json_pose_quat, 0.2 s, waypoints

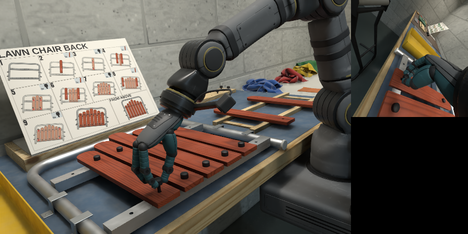R 185 472 64, 0 3 -100, 25 97 3, 8, tips 13 29 104, 20 49 105, 5 49 105. Base. Camera -164 724 289, 73 -63 -27, -67 -73 -10
{"arm": {"position": [0.185, 0.472, 0.064], "rotation": [0.000, 0.129, 0.992, 0.016], "gripper": 0.008, "thumb": [0.013, 0.029, 0.104], "index": [0.020, 0.049, 0.105], "middle": [0.005, 0.049, 0.105]}, "base": [0.000, 0.000, 0.000]}

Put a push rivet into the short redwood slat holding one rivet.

{"arm": {"position": [0.185, 0.472, 0.056], "rotation": [0.004, 0.128, 0.992, 0.019], "gripper": 0.000, "thumb": [0.014, 0.039, 0.101], "index": [0.019, 0.044, 0.104], "middle": [0.005, 0.043, 0.102]}, "base": [0.000, 0.001, 0.000]}
